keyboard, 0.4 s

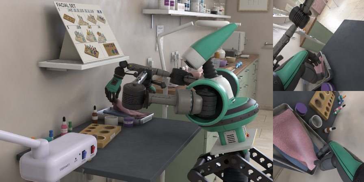R -119 467 2181, -3 89 45, -52 37 -77, 3, tips 15 35 125, 21 52 126, 4 53 126, -12 47 122, -27 49 109. L 62 442 1979, -24 95 19, -46 6 -89, 30, tips 15 -24 125, 21 -70 126, 4 -69 126, -13 -70 122, -28 -72 109. Base. Camera 1343, 0 18 98, 100 -2 0

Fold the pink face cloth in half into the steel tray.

R> d4 r3 w4 e1 l1 x3
